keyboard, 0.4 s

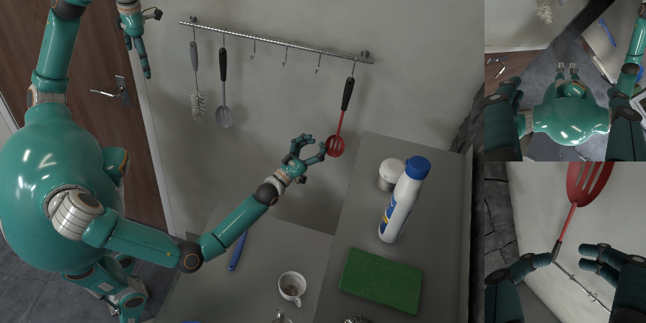R 239 968 959, 68 -41 61, -49 36 79, 36, tips 0 -27 129, 12 26 131, -12 26 130. L -285 722 1035, 0 100 0, 42 0 -91, 126, tips 0 75 145, 12 -74 147, -12 -74 147. Camera 1336, 0 74 67, 100 0 0

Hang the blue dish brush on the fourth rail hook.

R> a49 f39 s11 k24 l3 x1
